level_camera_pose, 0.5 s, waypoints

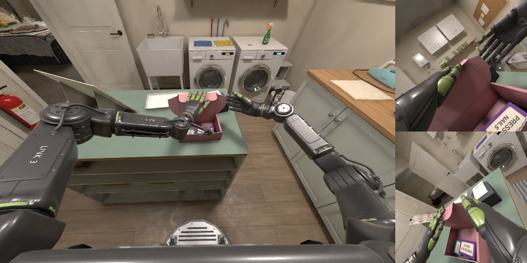R 142 388 492, -99 11 -12, -9 23 97, 30, tips 55 104 75, 26 143 97, 4 153 102, -18 145 98, -40 123 85. L 5 439 510, 15 79 60, -26 62 -74, 29, tips 55 -104 74, 27 -143 98, 5 -153 103, -17 -144 98, -40 -122 85. Base. Head -1 49. Camera 1411, 0 75 66, 100 0 0
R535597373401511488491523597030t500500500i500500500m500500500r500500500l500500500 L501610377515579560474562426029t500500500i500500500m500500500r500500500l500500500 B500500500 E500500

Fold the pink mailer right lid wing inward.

R536597372402511483486523596030m499499501l501500500 L501613375515581557474558423027t501500500i499509509m500498496r500499499l501504504 E501500
